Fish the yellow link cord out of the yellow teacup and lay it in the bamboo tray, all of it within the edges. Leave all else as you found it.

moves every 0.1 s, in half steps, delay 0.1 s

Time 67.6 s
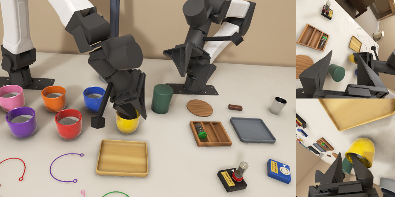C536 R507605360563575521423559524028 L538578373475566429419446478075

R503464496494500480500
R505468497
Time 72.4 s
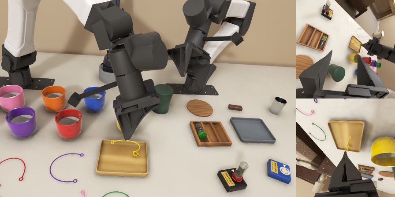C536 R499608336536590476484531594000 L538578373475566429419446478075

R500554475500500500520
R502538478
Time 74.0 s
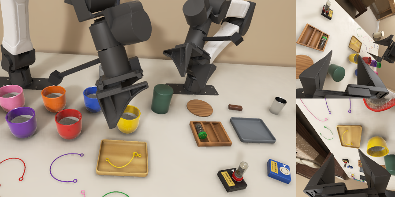C536 R487589341537590475484532593075 L538578373475566429419446478075

R458472536
R475488518
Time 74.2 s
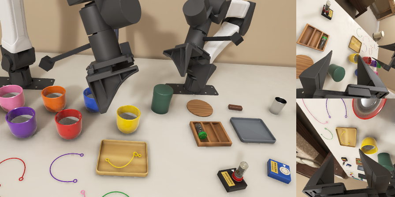C536 R483586344537590476484532593075 L538578373475566429419446478075

hold
R494498506
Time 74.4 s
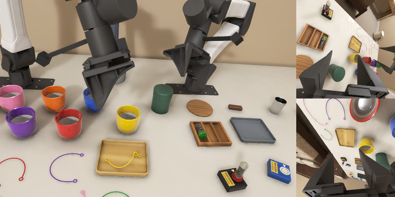C536 R482586345536590476484531594075 L538578373475566429419446478075

hold
hold
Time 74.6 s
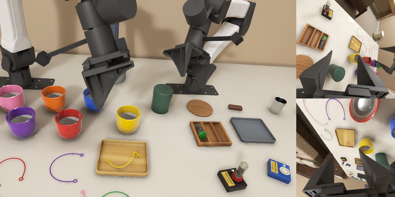C536 R482585345536590476484531594075 L538578373475566429419446478075

hold
hold
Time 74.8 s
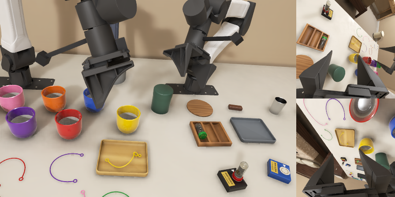C536 R482586345536590476484531594075 L538578373475566429419446478075

hold
hold
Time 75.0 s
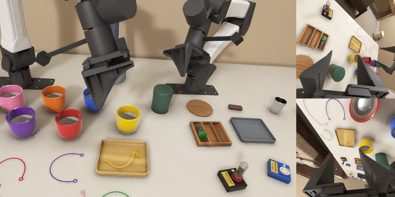C536 R482586345536590476484531594075 L538578373475566429419446478075

hold
hold
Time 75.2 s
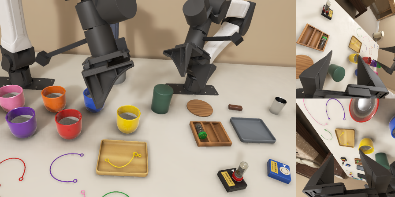C536 R482586345536590476484531594075 L538578373475566429419446478075

hold
hold
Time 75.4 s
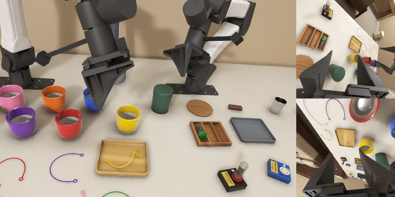C536 R482586345536590476484531594075 L538578373475566429419446478075

hold
hold
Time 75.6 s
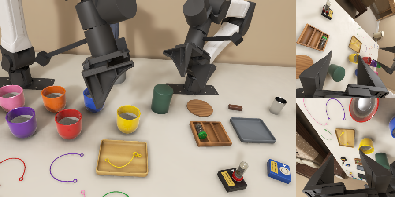C536 R482586345536590476484531594075 L538578373475566429419446478075

hold
hold
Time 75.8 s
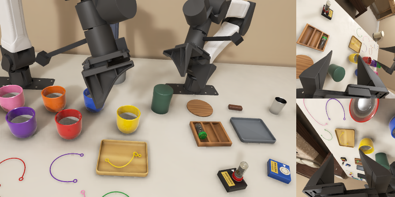C536 R482586345536590476484531594075 L538578373475566429419446478075

done
